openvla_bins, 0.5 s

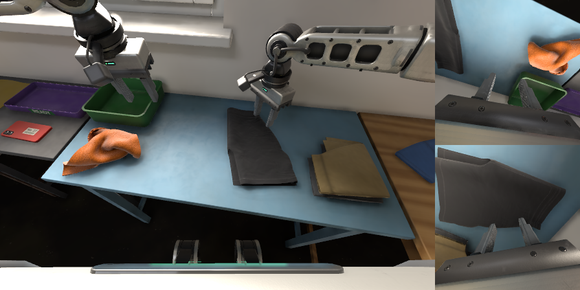R 143 -87 515, 1 60 80, -51 -68 52, 48. L -179 -116 392, 4 43 90, -100 -1 5, 50. Base. Head 0 54. Camera 1228, 0 -58 -81

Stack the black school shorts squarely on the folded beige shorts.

109 103 160 123 163 174 112 72 136 112 121 128 135 117 128 128 128 128 128
